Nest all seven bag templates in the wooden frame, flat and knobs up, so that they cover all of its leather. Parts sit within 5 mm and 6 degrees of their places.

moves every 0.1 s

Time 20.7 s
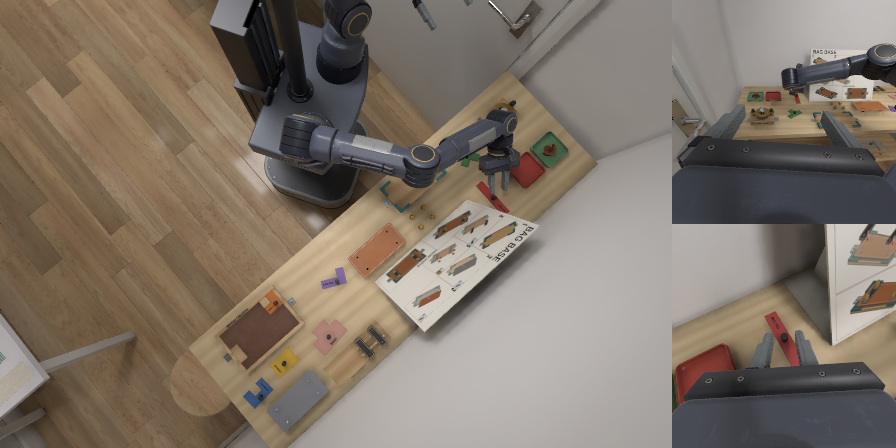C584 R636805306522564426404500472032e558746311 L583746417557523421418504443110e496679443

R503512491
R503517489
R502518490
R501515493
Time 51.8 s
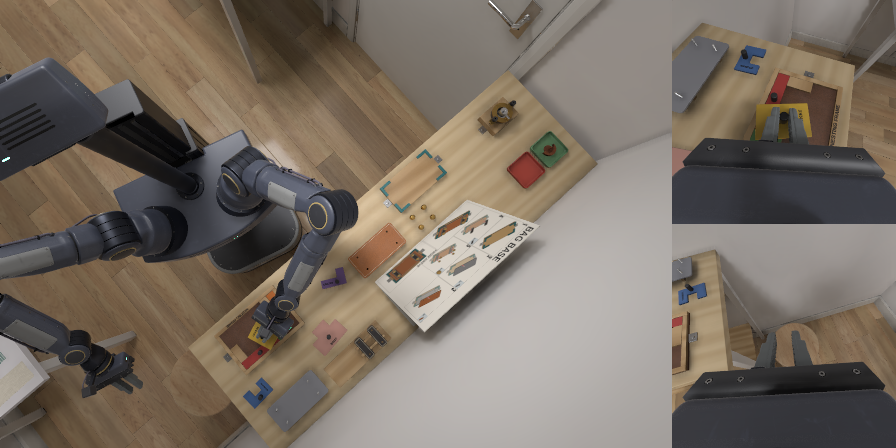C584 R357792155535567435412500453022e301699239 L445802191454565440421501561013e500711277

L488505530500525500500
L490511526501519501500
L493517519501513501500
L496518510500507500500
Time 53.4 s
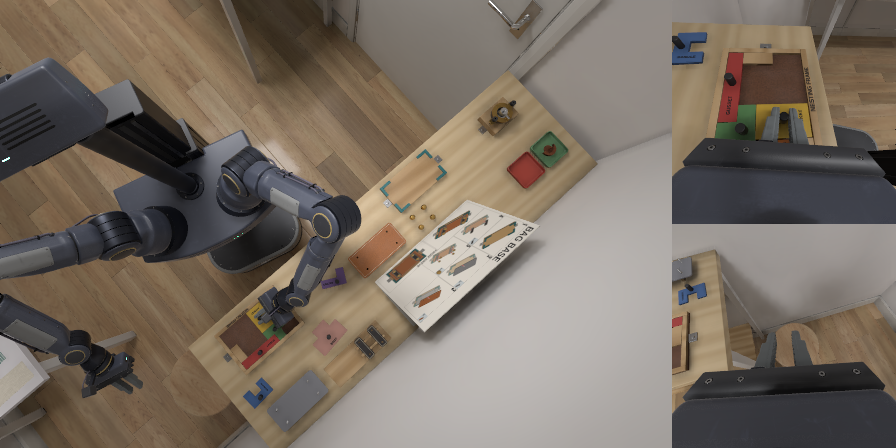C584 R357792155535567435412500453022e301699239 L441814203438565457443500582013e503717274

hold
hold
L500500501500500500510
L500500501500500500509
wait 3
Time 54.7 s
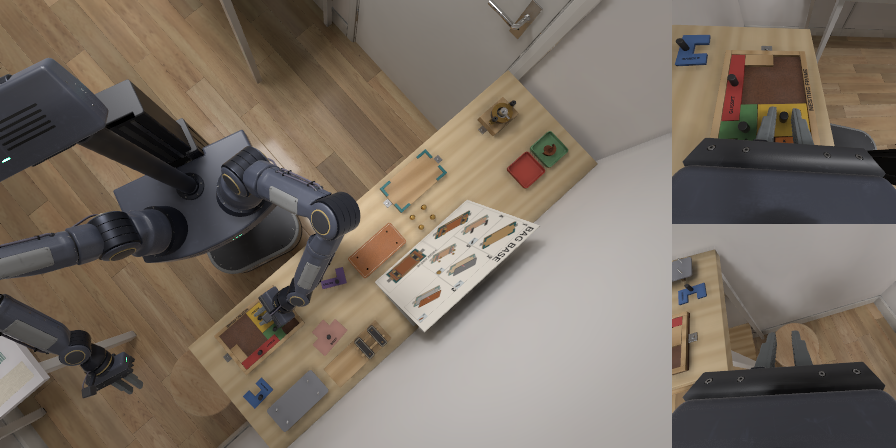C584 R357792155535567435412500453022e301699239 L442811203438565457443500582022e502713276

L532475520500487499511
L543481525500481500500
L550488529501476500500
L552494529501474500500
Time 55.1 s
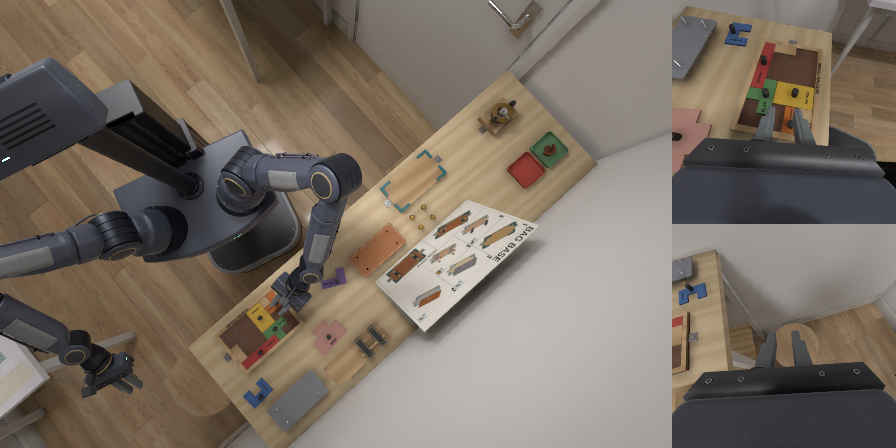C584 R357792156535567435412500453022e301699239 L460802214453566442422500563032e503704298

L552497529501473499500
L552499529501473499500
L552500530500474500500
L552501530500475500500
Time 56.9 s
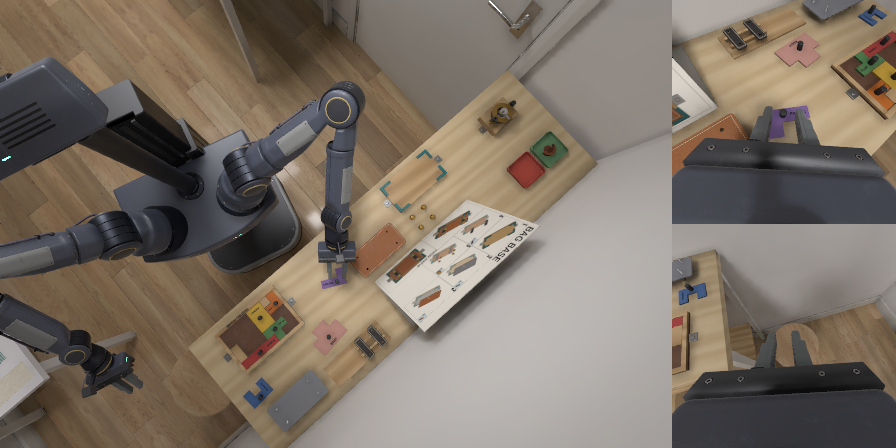C584 R357792156535567435412500453022e301699239 L505805236502568426400500498033e507715340

L499506497e508513501
L499513492e517528500
L500518490e520535500
L500519491e518536499
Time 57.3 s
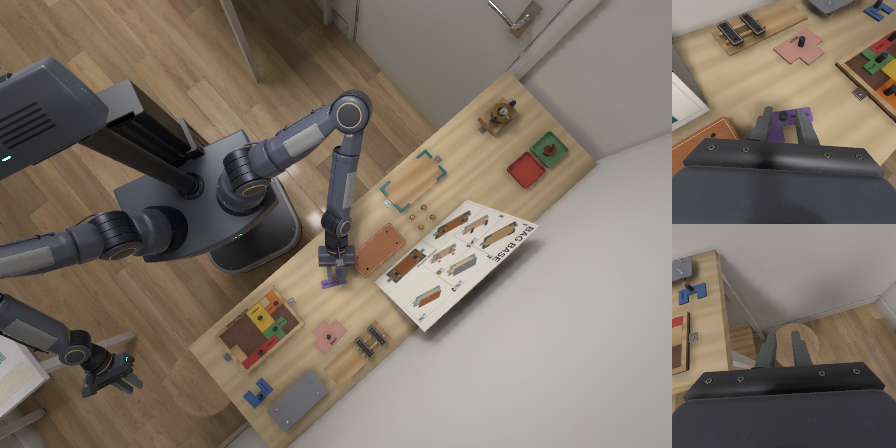C584 R357792156535567435412500453022e301699239 L505811233502568426400500498033e513725340

L499516493e514529499
L499511495e509519498
Le504509499
Le501503501
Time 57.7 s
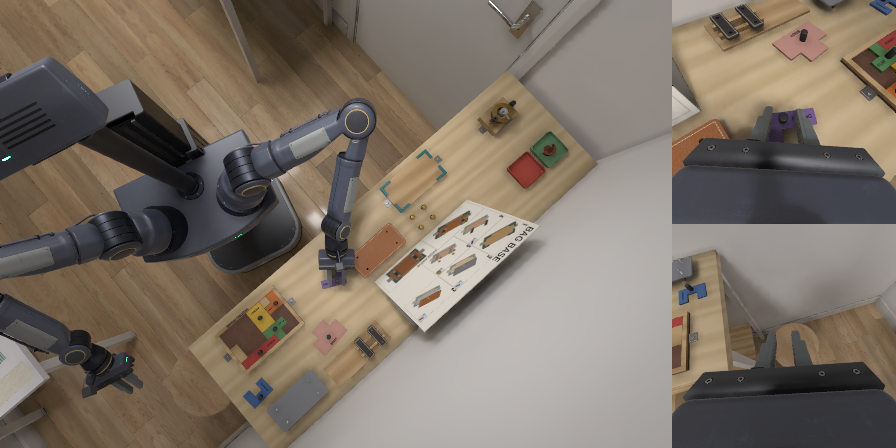C584 R357792156535567435412500453022e301699238 L505815231502568426400500498033e517734340

Le499500499
L500500501500500500468
hold
hold
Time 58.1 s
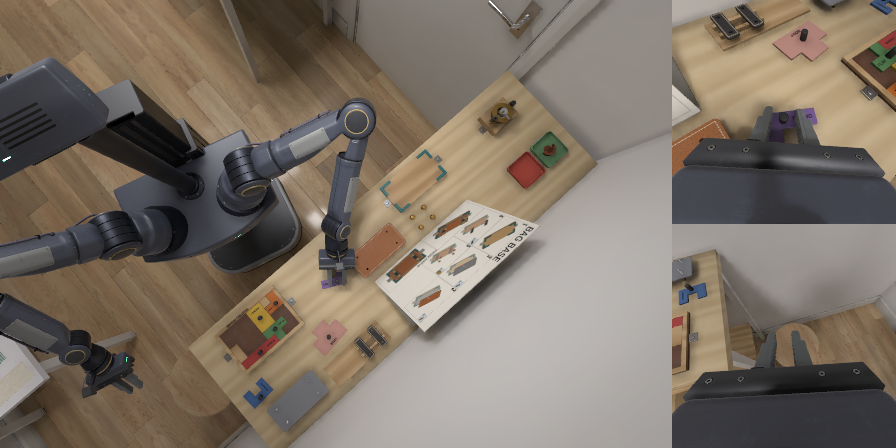C584 R357792156535567435412500453022e301699239 L505815231502568426400500498033e517734340

hold
hold
hold
hold
hold
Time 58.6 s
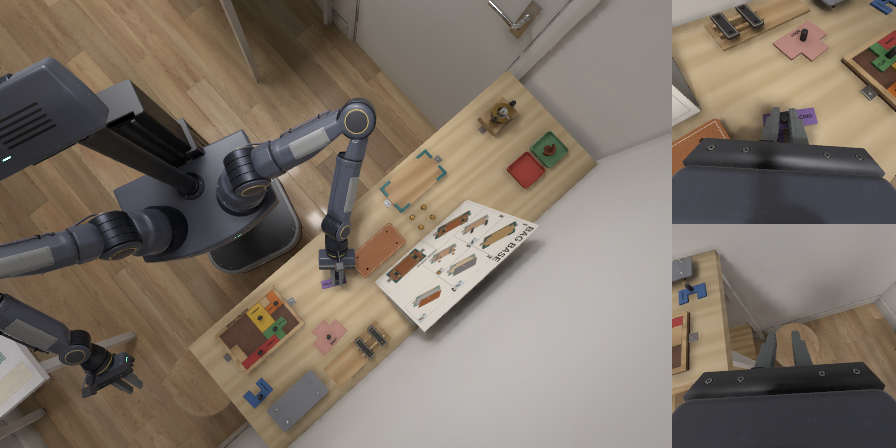C584 R357792156535567435412500453022e301699239 L505815231502568426400500498013e517734340

L499489501
L497478499499499500500
L484471489500496500500e497484492
L470471478500494500500e507501482
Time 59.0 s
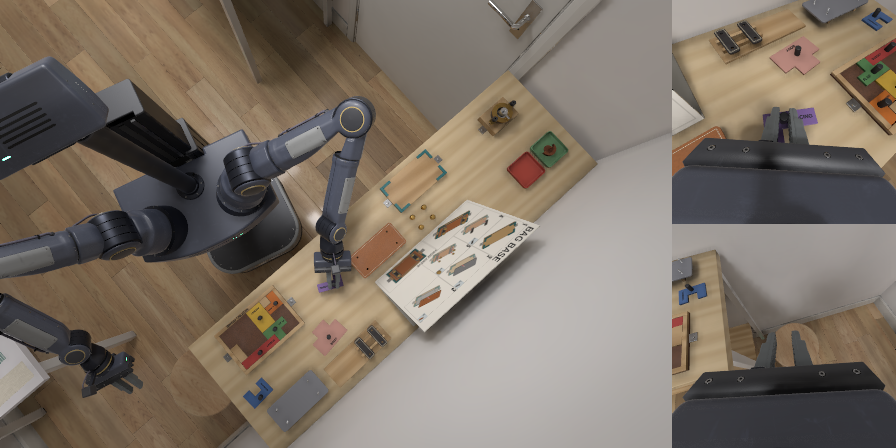C584 R357792156535567435412500453022e301699239 L500806228504568427400500494013e515728338

L459478469500492500500e519521464
L453487465500491500500e523532441
L450493462500489500500e519533418
L451497463500488500500e507525407
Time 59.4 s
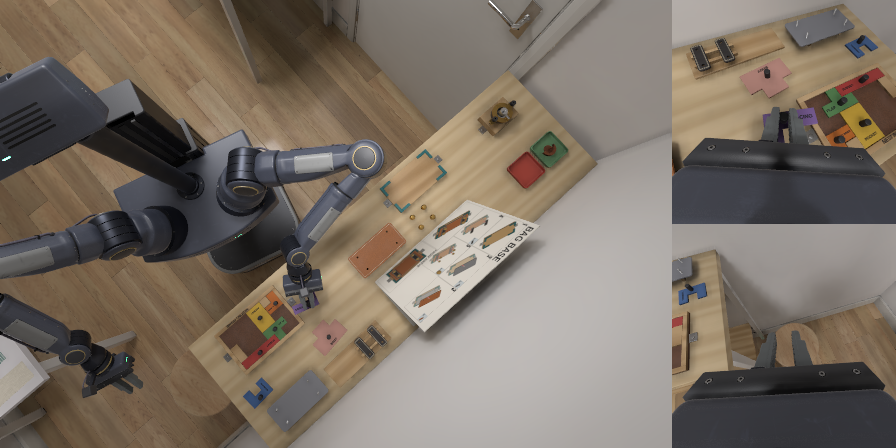C584 R357792156535567435412500453022e301699239 L480801212515568428402499480013e523739314

L450499463500488500500e492521400
L450499463500488499500e476516400
L449500463500488499500e463513405
L451501465500489500500e455512419
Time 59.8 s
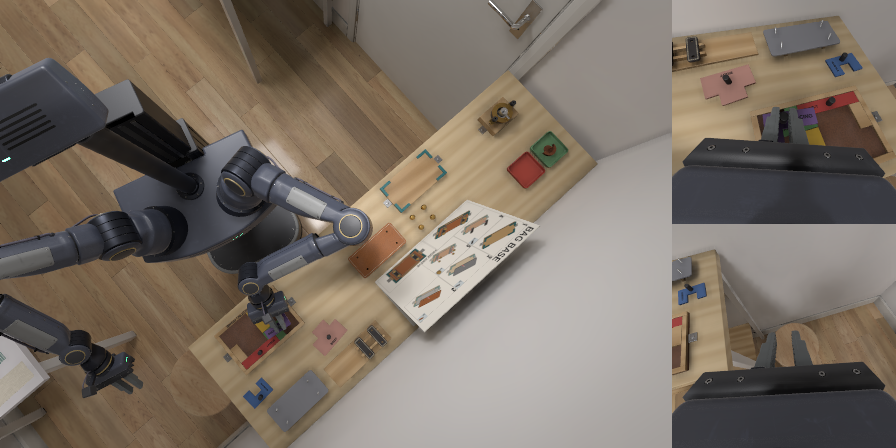C584 R357792155535567435412500453022e301699239 L458801195528568432407500462013e514746272

L452503466500491500500e453512432
L457506470499493500500
L469513478499495500500
L481519486499497500500
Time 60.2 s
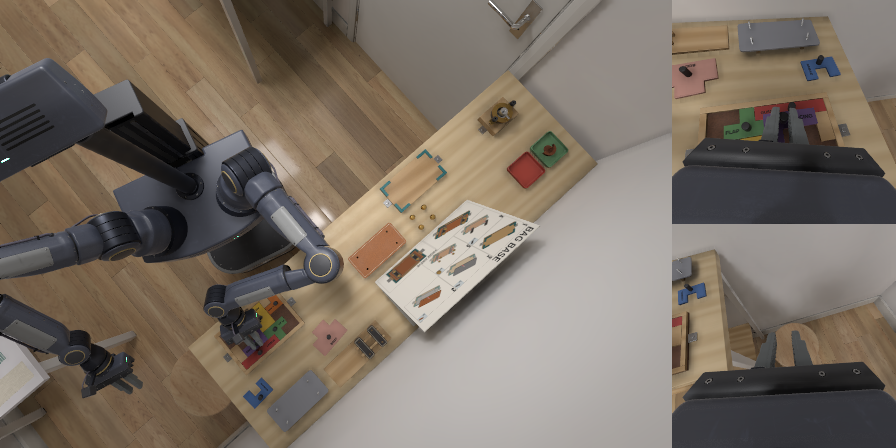C584 R356793155535567435412500453022e301699239 L443805184534568435412500453013e496751248

L492519494
L498514500
L500507502
L501502501
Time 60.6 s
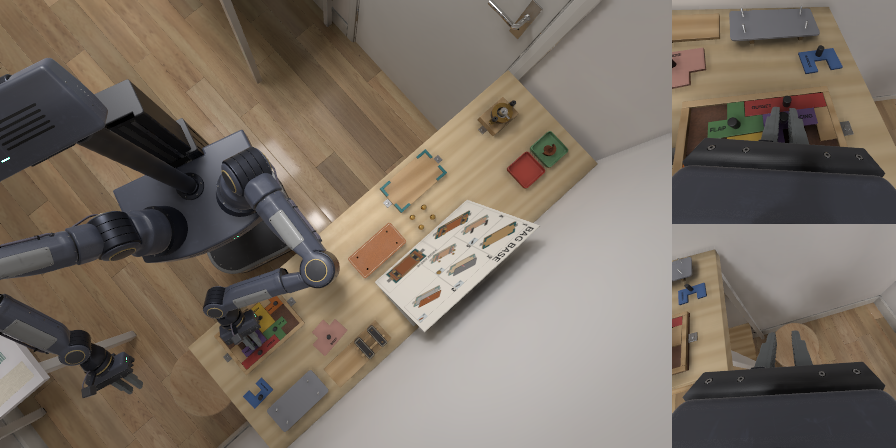C584 R357792155535567435412500453022e301699239 L441811182535567435412500453013e493755245

hold
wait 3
L501499502
hold
hold
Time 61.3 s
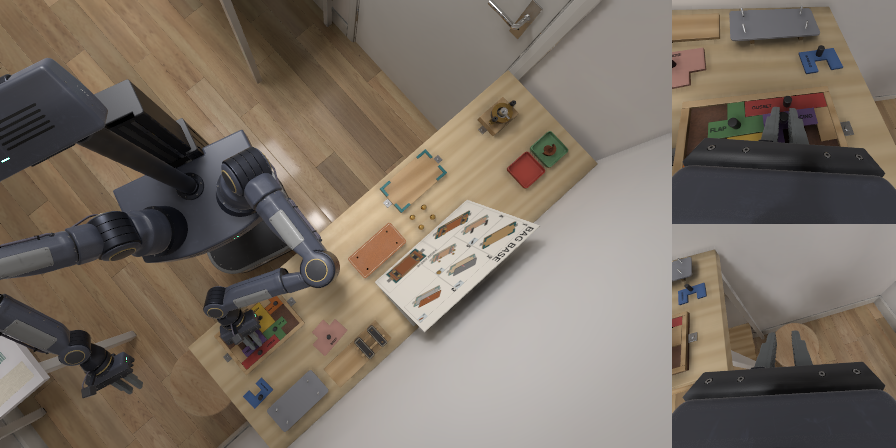C584 R357793155535567435412500453022e300699239 L441811182535567435412500453013e493755245

hold
L500500501
L500502500
L500503500
L501503501
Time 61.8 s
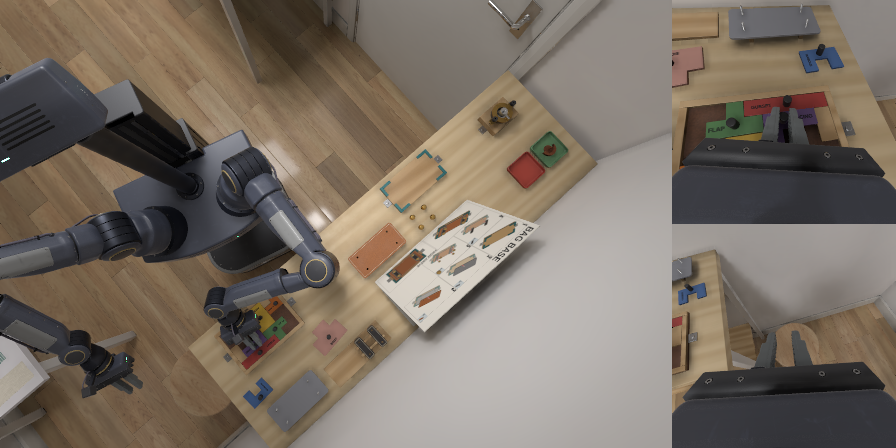C584 R357793155535567435412500453022e301699239 L441813182535567435412500453013e493756245

L501503501
L501503501
hold
L501500501
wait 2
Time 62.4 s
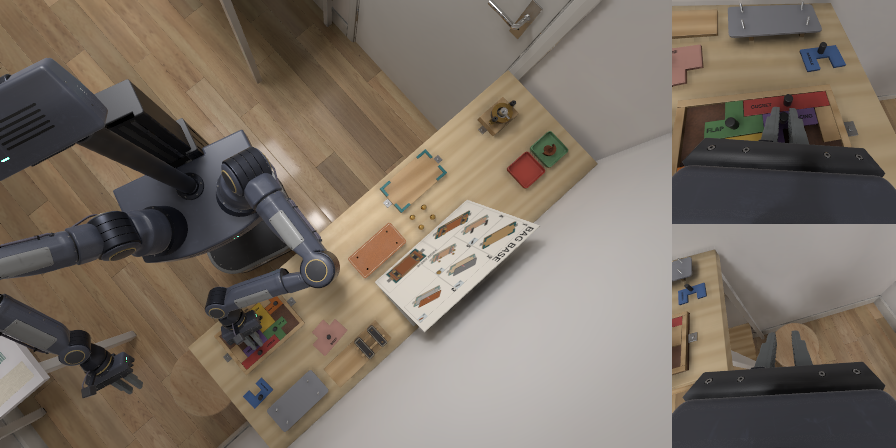C584 R356793155535567435412500453022e301699239 L441814182535568435412500452013e493757245

L500500501500500500510
L500500501500500500509
hold
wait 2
L501499501
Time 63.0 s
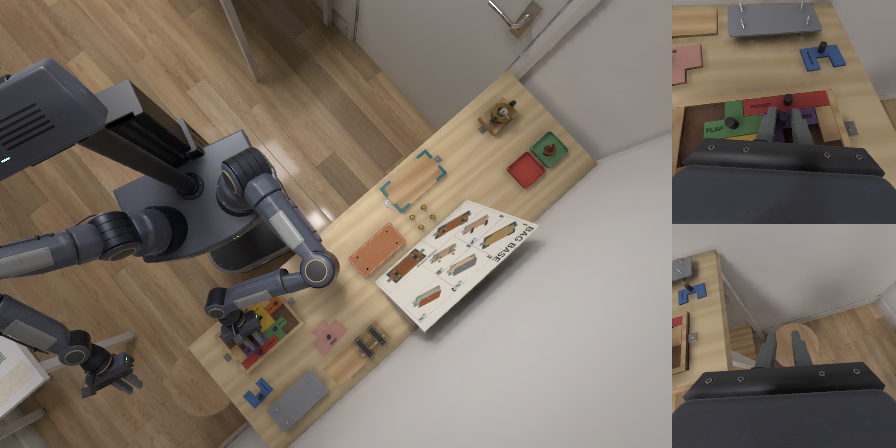C584 R357793155535567435412500453022e301699239 L441814182535568435412500452022e493757245

hold
hold
hold
L499491504500499500500
L500482506500497500500
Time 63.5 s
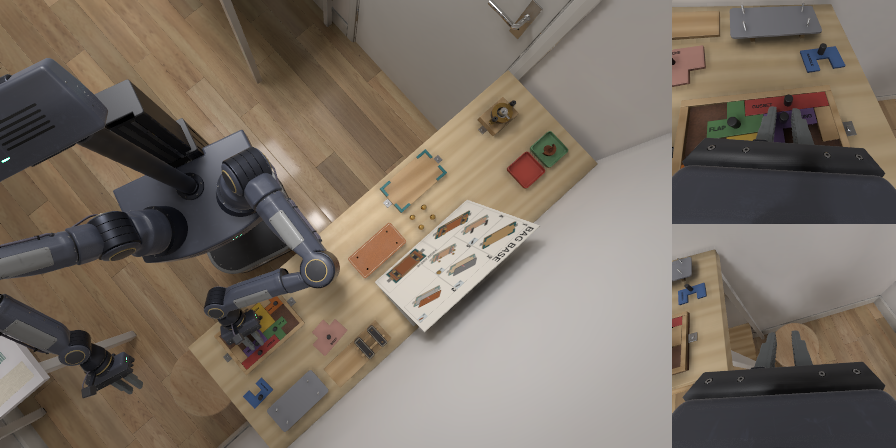C584 R357793155535567435412500453022e300699239 L441813182535568435412500452022e493756245

L511476507500490500500
L524475508500482500511
L532482507500477500500
L536490505500475500500e498485501
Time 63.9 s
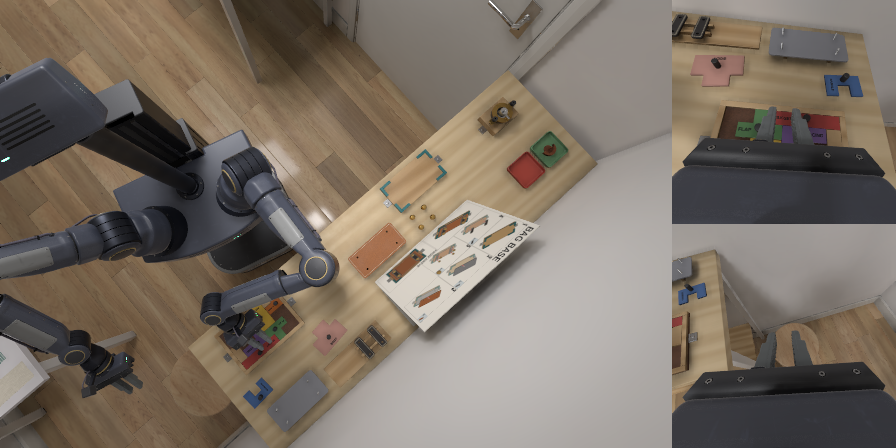C584 R357793155535567435412500453022e300699239 L452803185552568448429500429023e493751245

L537494504500474499500e494476500
L535495503499474499500e491475499
L534498503499474500500e490479498
L533499503500474500500e488481497
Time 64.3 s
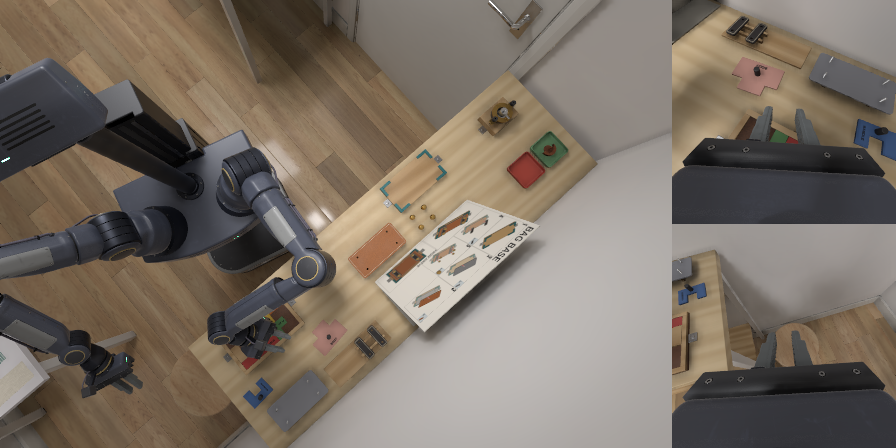C584 R356792155535567435412500453022e301699239 L467802186569567472462500407033e490741245

L534499503500474499500e488483497
L534499503500474499500e488487497
L535499503500475499500e489489497
L535499503500477499500e491491498
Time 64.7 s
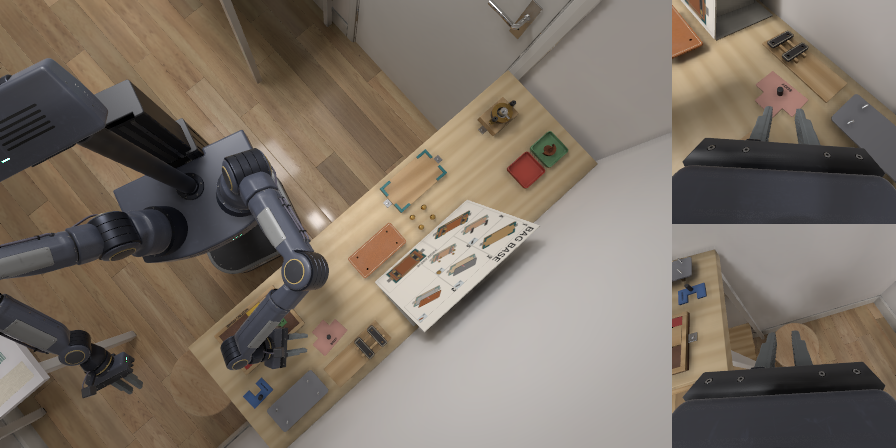C584 R356792155535567435412500453022e301699239 L483802187575566501501500400033e485735244

L534500503500481500500e496498498
L529501502499485500500
L522505502500491500500
L512508502500497500500
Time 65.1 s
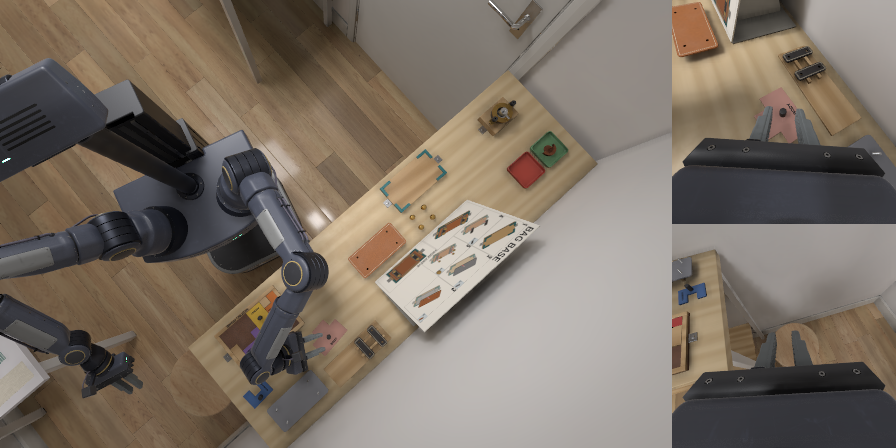C584 R357793155535567435412500453022e301699239 L494803187573566515520500402033e484735243

L505505502
hold
hold
hold
L504506502
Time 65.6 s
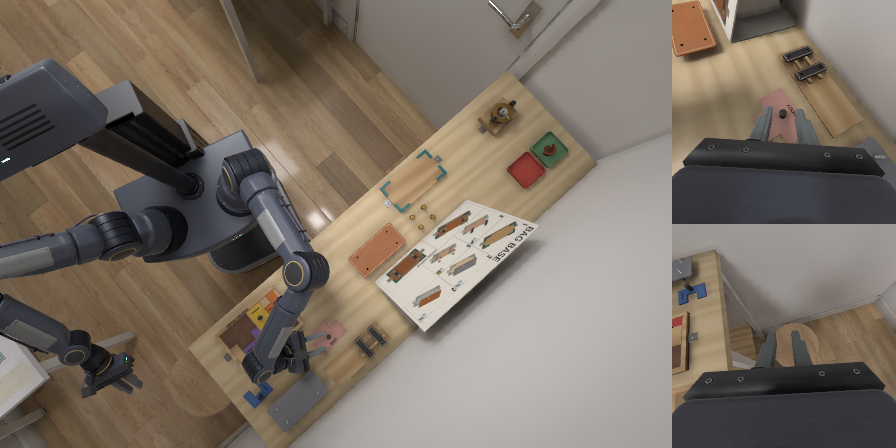C584 R356792155535567435412500453022e301699239 L494804187574566515519500402033e485736243

L509513503
L511519503
L510520503
L508517502
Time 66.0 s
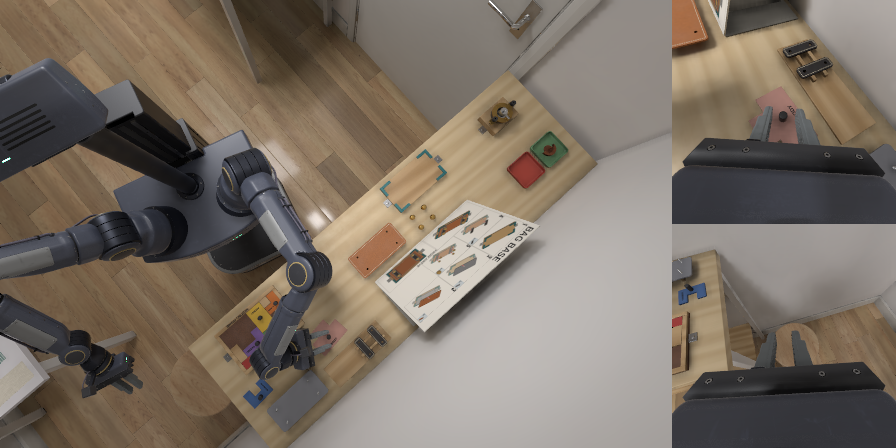C584 R357793155535567435412500453022e301699239 L498812188574566515519500402033e487740243

L506510502
L503505502
hold
hold
L500500501500500500468
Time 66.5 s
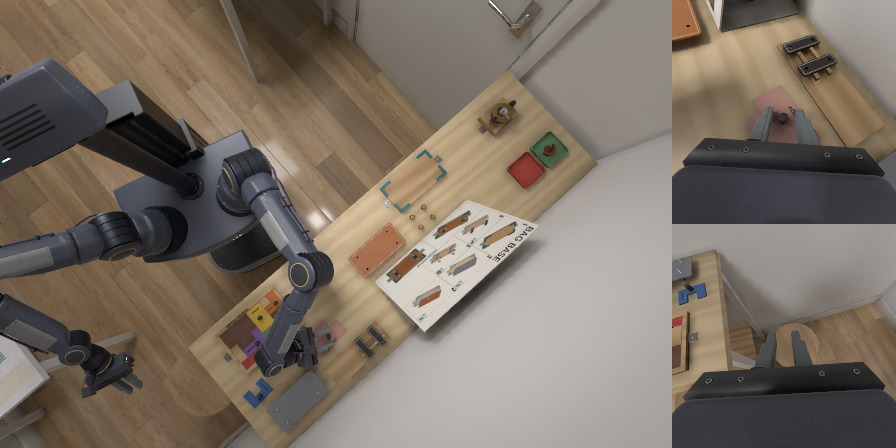C584 R357792155535567435412500453022e301699239 L500815188574566515519500402033e487742243

hold
L500499501
hold
hold
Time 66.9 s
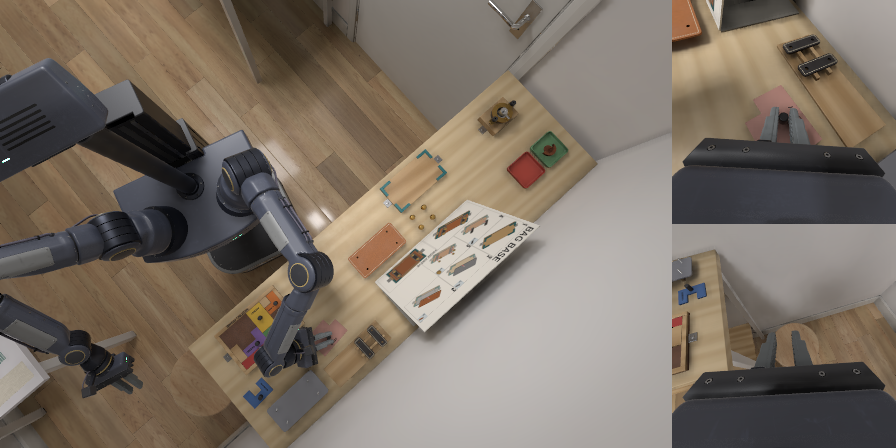C584 R357792155535567435412500453022e301699239 L500815188574566515519500402013e487742243

hold
hold
hold
L500489501
L498480501500503500500
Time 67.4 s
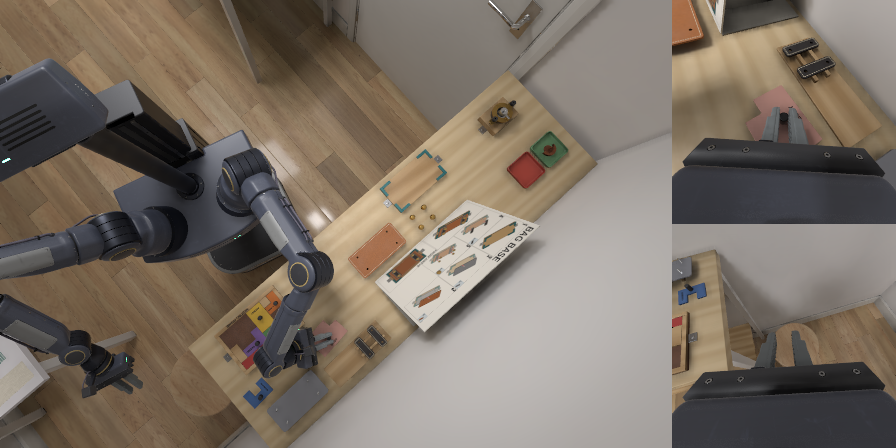C584 R357793155535567435412500453022e301699239 L500813188574566515519500402012e487741244

L492476501500512500500
L485478501500520500500
L479483501500525500500
L476488501500528500500e509481516
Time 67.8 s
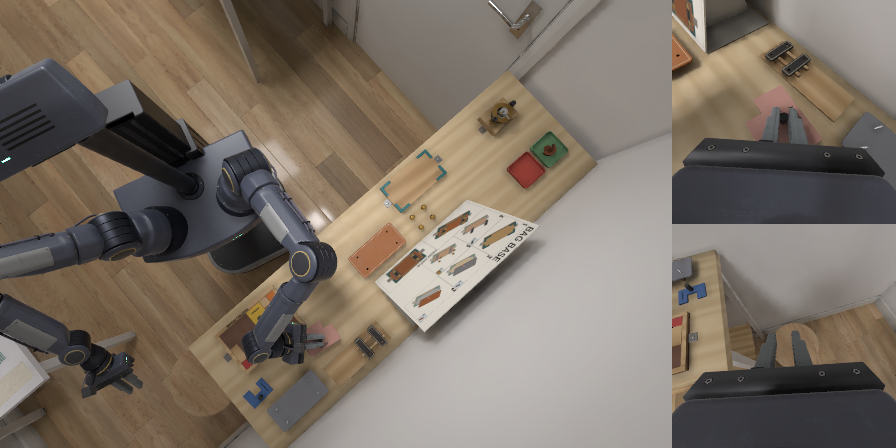C584 R356792155535567435412500453022e301699239 L492804188575566490487500401012e490730249

L477492501500528500500
L477495501500528500500
L476496501500528501500
L478497501500528501500
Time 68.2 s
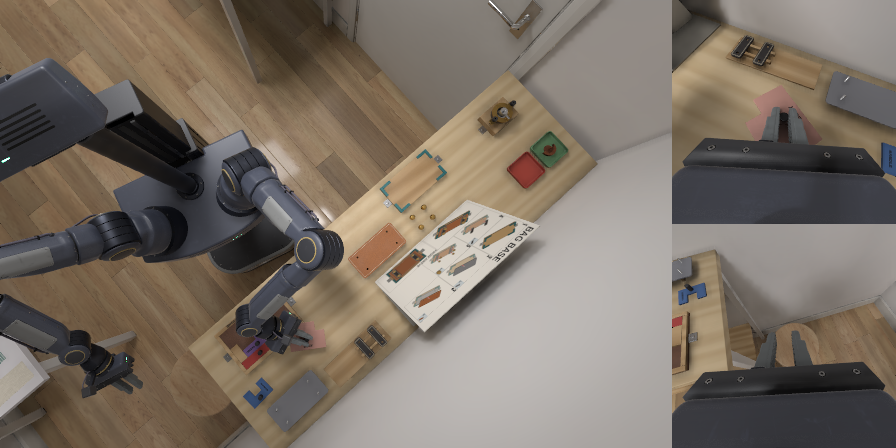C584 R357793155535567435412500453022e301699239 L482802188563566460447500415012e493723256

L479498500500528500500
L479498500500528500500
L479498501500528501500
L479498501500528501500e515496522
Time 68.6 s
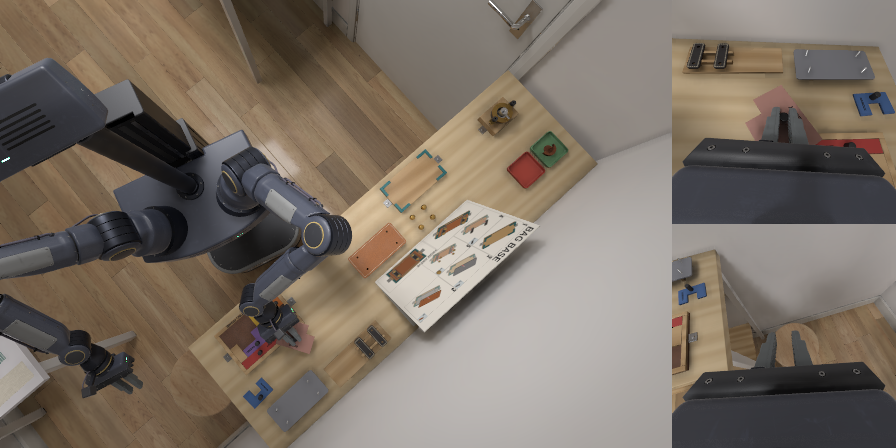C584 R357792155535567435412500453022e301699239 L472801188541567438416500445012e498719265

L480499501500528500500
L480500502500529500500
L479499502500529500500
L480499501500528500500
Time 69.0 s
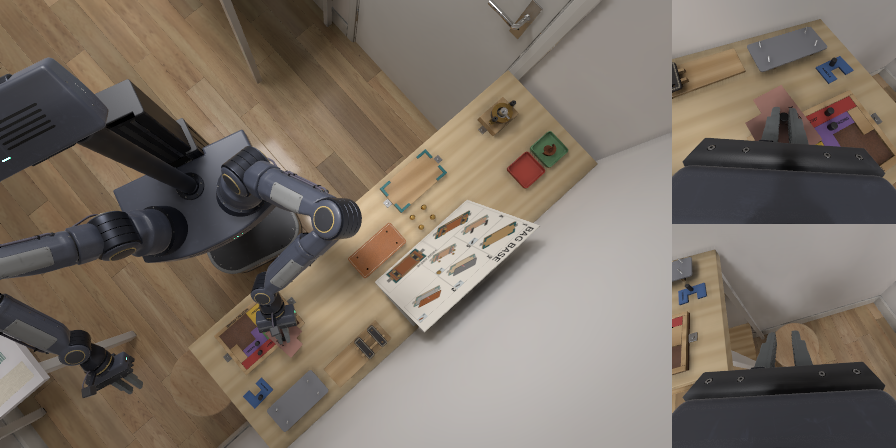C584 R357792155535567435412500453022e301699239 L464801188515567427402500480012e503717274

L480499501500528500500
L480499502500527501500
L480499502500528501500
L479500503500529501500
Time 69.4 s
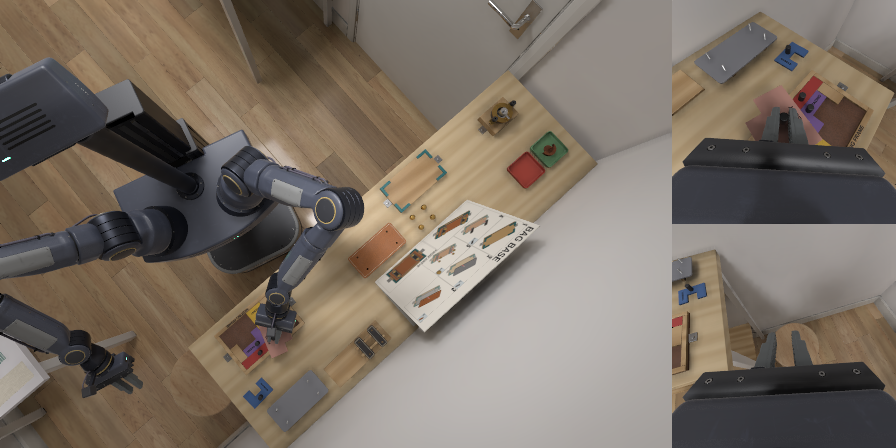C584 R357792155535567435412500453022e301699239 L454801188479567429404500529012e504715279

L478499502500528500500
L478499503500527500500
L477499503500529501500
L477500503500529501500
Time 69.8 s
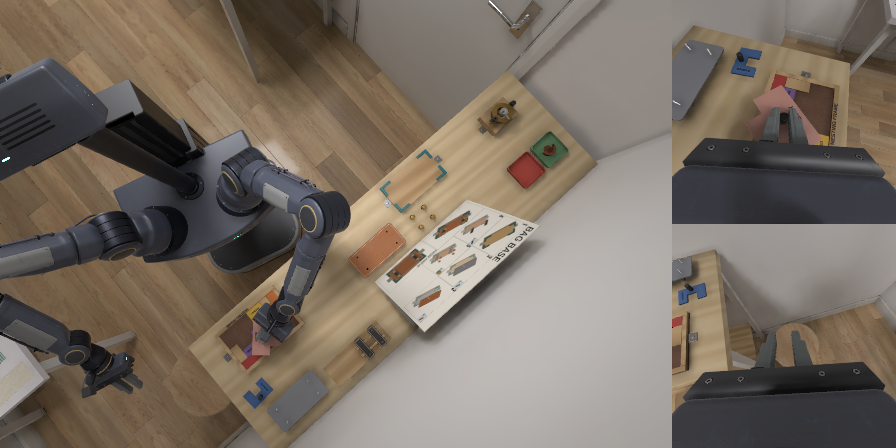C584 R357792155535567435412500453022e301699239 L446801189454567441421500561012e497708275

L476501504500528500500e489503480
L475501504500528500500e492508479
L475501504500528500500
L474502504500529501500
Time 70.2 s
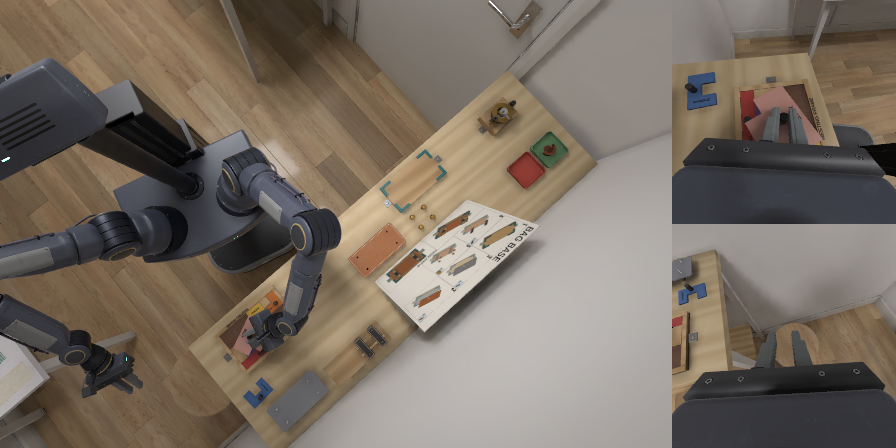C584 R357792155535567435412500453022e300699239 L434802190432567470459500591012e492710266

L474503504500526501500
L475505504500523500500
L481510504500518500500
L487516503500512500500
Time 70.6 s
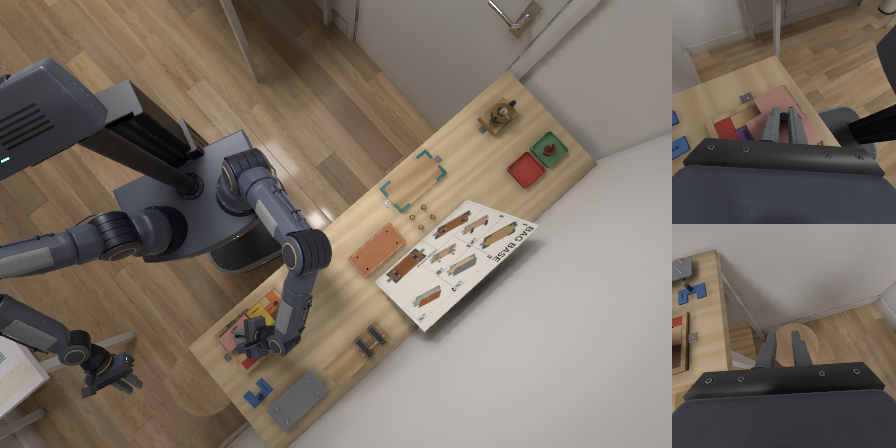C584 R356793155535567435412500453022e300699239 L424806191426566493490500599012e487717255

L494517501499506500500
L498514501
L501507501
hold
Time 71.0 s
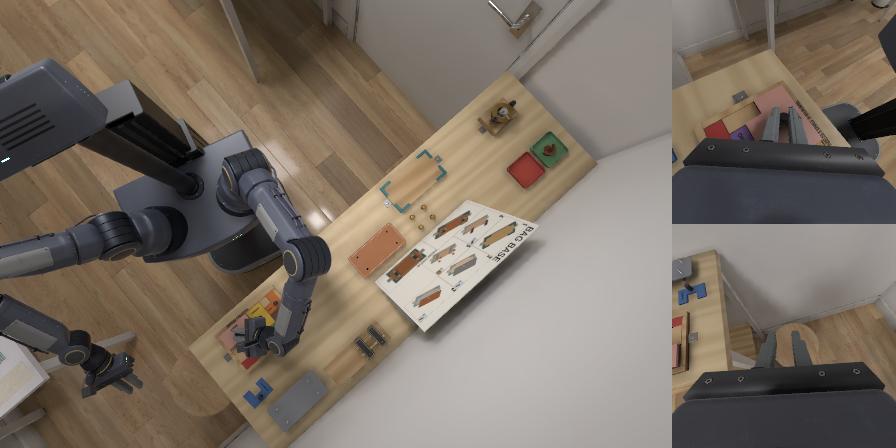C584 R357792155535567435412500453022e300699239 L423811191425566495493500600012e486722251

L501499501500500500500
hold
L500500501
L500501501
L500503501
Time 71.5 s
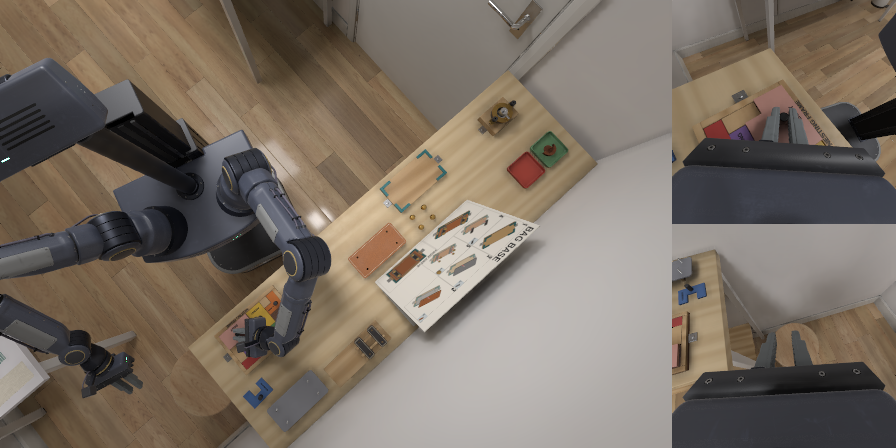C584 R357793155535567435412500453022e300699239 L423812191425566495493500600012e486722251

L500504501
L500503501
L500503501
L501502501
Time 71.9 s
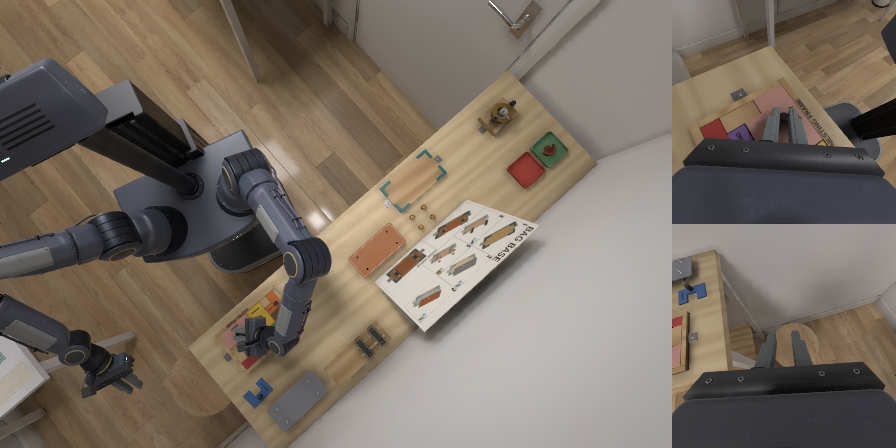C584 R357792155535567435412500453022e300699239 L423813191425566495493500600012e486723251

L501501501
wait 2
L500500501500500500510
L500500501500500500509
hold
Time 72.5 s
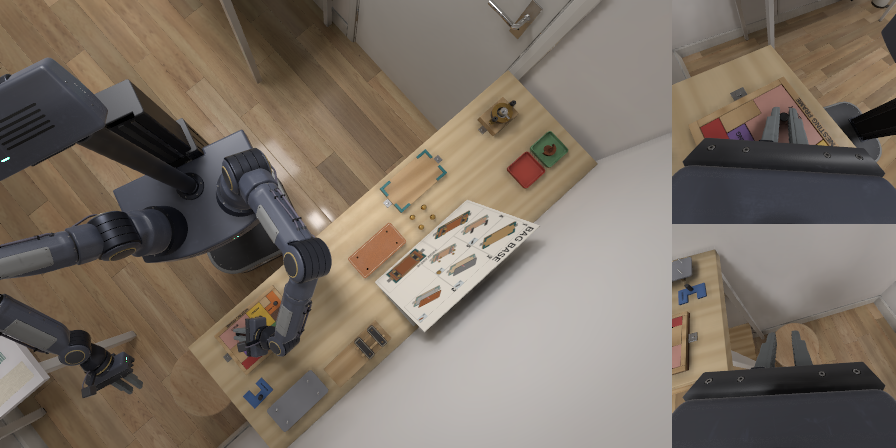C584 R357792155535567435412500453022e300699239 L423814191425566495493500600012e486724250

hold
hold
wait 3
R510500501500500500511 L503490502
R521501499 L508480502500498500500
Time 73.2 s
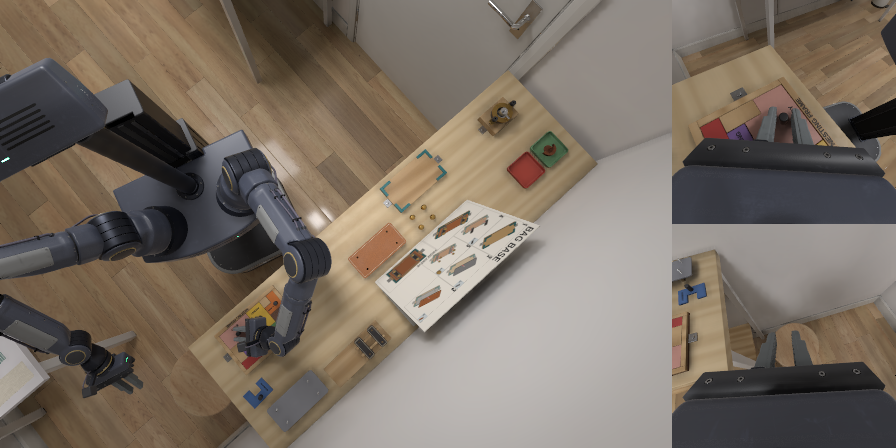C584 R358793155535567435412500453022e301699238 L424813191425566495493500600021e486723251

R535502498499503500500 L520470502500492500500
R545503497499506500500e521505464 L533467502500486500500
R553504497500507500500 L546474503500480500500
R558504496500509500500 L556484506500475500500
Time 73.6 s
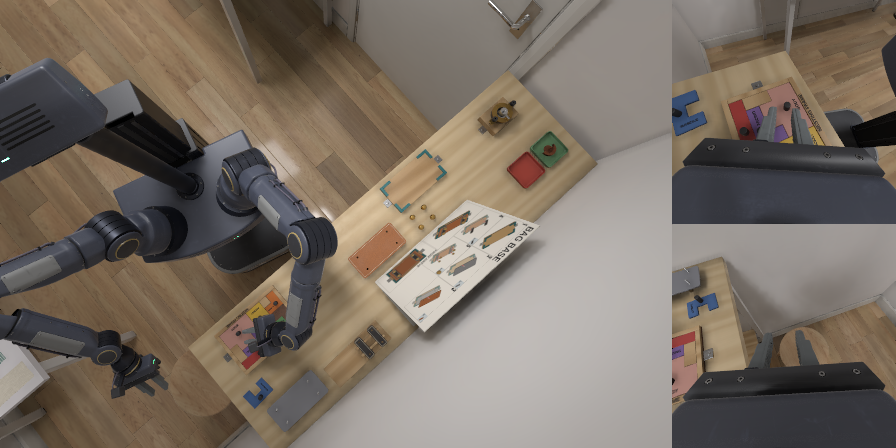C584 R376794153531567432409500459033e309702223 L437800192428567480473500596021e491712263

R560504496500510500500 L557491512500473500500
R559504496499511500500 L553495518500473500500
R559504496499511500500 L548496522500472500500
R559504496499511500500 L545496523500472500500
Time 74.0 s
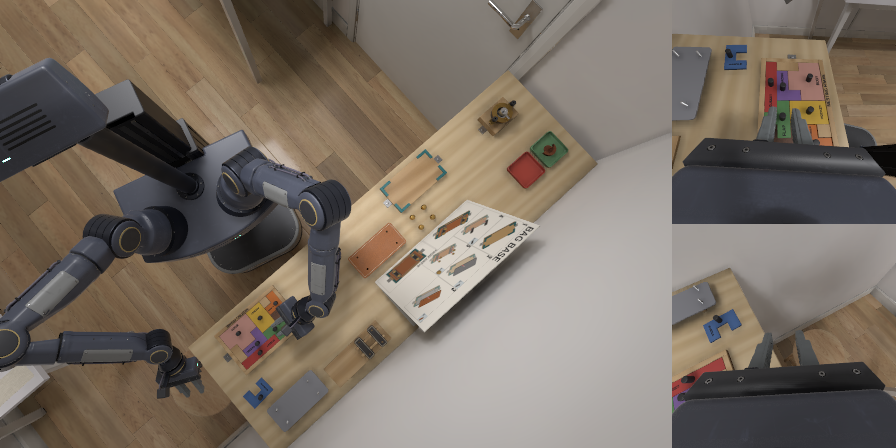C584 R399797151521566428404500472033e327712202 L458798197440567456441500581021e497704283

R559504496499511500500 L544496525500472499500
R557503495499510500500 L542496525500473499500
R556504495499510500500e560527483 L542496526500473500500
R552505496498508500500e556527489 L541496526500473500500e503496539
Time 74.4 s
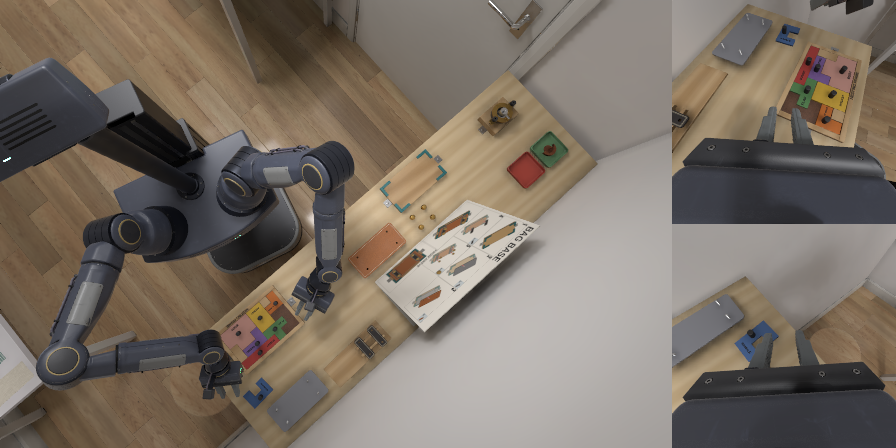C584 R425799149509566425401500489033e354723191 L478796208464567435413500549021e498699301

R545505496498506499500 L541496526500473500500e504500541
R536505495499504499500 L542496527500473500500e506506543
R520506495499502500500 L536498525500477500500
R507507496 L531498523501480500500
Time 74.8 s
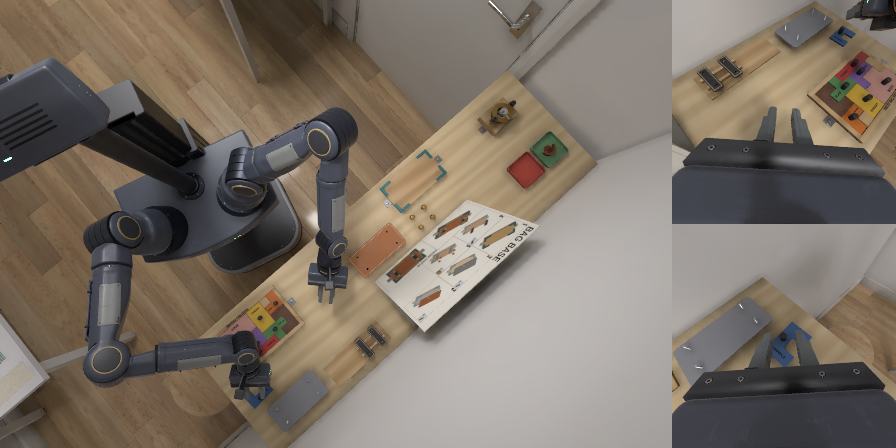C584 R443802147502565424400500497033e371732190 L496795219492567426401500511021e501701320

R501506496 L530497521500481500500e515526543
R500504498500500499500 L536495525499480500500e507522541
L544494531499477500500e500517539
R499499500 L542495531500479500500e495509530
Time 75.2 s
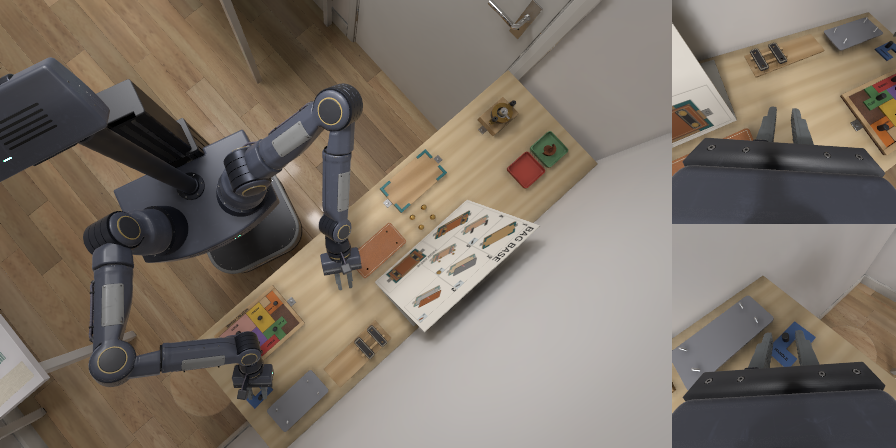C584 R444804145502565424400500498033e372733189 L511794230514567427402500481021e503710338

L536496526500483499500e493504521
L526497519500489499500e494501512
L517498513499493500500e495499507
L508498507e498499503
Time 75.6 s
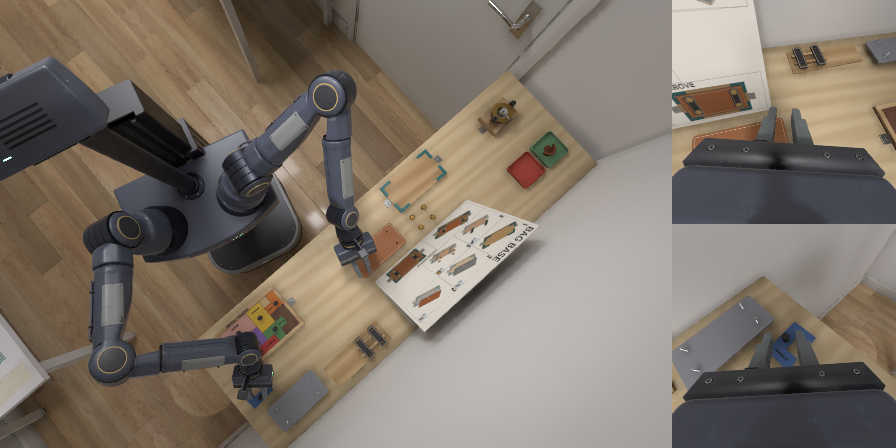C584 R444804145502564424400500498033e372733189 L525792240530567432409500459021e500710345

L501499502
hold
hold
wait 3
R498499500 L497499500
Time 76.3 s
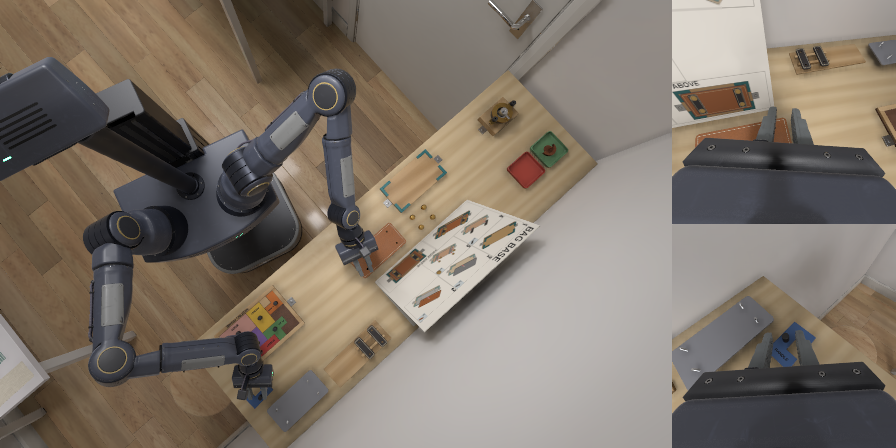C584 R444804145502564424400500498033e372733189 L527793241531567432409500458021e500710346

R497499500
hold
hold
hold
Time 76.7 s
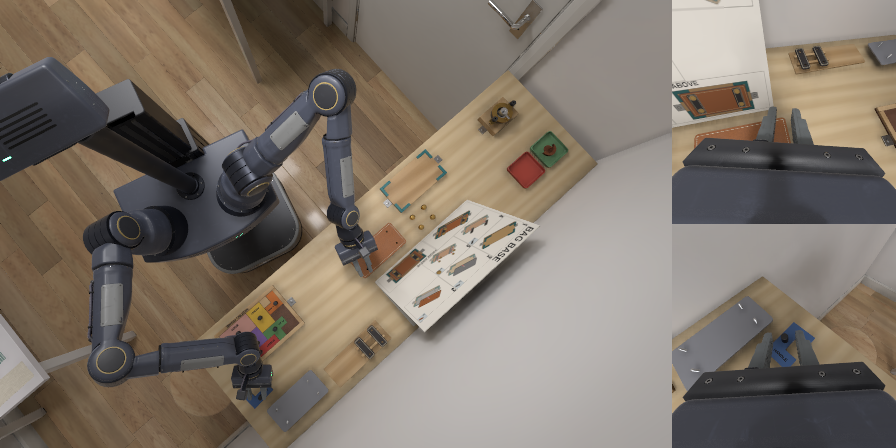C584 R444804145502564424400500498033e371733189 L526793241531567432409500458021e500710346

R500506496
R500513491
R499519488
R499521490 L498499500
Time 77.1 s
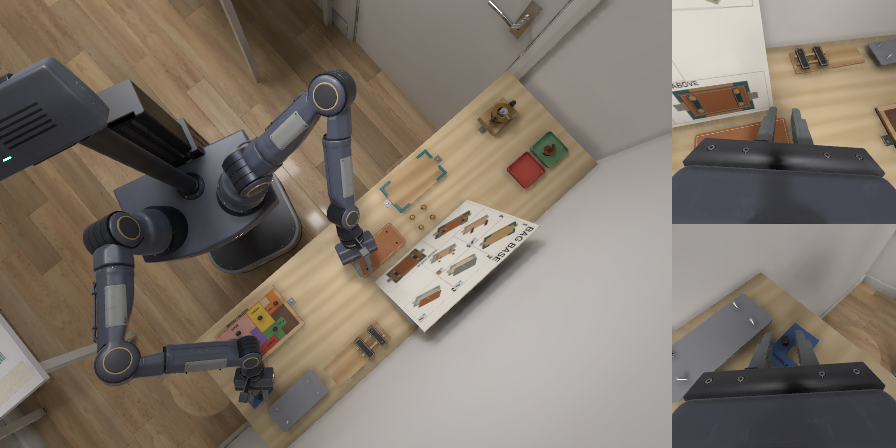C584 R444811141502564424400500498033e373737188 L526793241531567432409500458021e500710346

R499517492
R499512495
R499505498
R499501500
